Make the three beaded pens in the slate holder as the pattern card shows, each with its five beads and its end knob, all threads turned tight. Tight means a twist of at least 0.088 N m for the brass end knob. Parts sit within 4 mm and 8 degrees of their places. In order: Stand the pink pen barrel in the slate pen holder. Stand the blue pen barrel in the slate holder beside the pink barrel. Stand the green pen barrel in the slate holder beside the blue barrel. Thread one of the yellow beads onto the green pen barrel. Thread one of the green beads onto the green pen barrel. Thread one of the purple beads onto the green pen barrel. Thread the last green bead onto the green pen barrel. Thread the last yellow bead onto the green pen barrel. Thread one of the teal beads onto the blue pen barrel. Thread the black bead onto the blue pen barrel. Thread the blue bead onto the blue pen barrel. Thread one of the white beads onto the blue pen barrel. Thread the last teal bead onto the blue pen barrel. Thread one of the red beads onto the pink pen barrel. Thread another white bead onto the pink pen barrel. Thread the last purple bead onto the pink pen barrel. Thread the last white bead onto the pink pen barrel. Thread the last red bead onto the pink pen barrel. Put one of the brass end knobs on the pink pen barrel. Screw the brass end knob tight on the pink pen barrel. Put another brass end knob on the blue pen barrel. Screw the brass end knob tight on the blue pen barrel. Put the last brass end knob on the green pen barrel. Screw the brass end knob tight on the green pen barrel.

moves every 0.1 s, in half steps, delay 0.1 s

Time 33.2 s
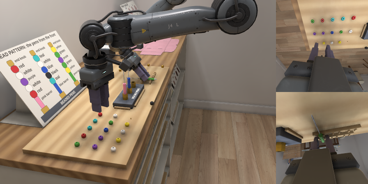C525 R503616536562577484525500597021e537521540 L464591418500600500550500587027e554524416

R500500500500500500495
hold
R500500500500500500495
hold
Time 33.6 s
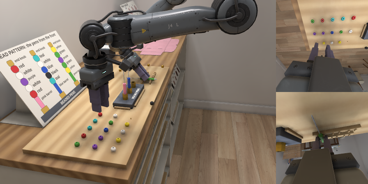C525 R503616536562577484525500597012e537521540 L464591418500600500550500587027e554524416

R500498500500500500496
hold
R500500500
hold
hold
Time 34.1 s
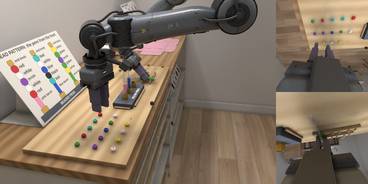C525 R503616536562577484525500597012e537521540 L464591418500600500550500587027e554524416

R497478496500500502500
R495460493499498506500
R497466490500496518500
R496478487500492530500
